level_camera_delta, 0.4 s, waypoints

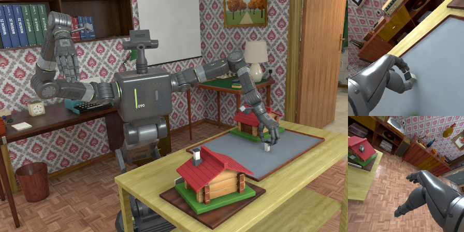R -385 177 1118, 0 100 0, 38 0 -93, 96, tips 15 -12 123, 21 106 124, 4 106 125, -13 107 122, -28 104 102. L 410 592 1342, 0 100 0, -60 0 80, 35, tips 15 -22 125, 24 -71 125, 7 -72 126, -10 -40 66, -22 -39 60. Base. Camera 1445, -2 31 95, 100 7 0

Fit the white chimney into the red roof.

R500500500500500500500 L499510500500499500499t500499500i500500500m500500500r500500500l500500500 B500500500
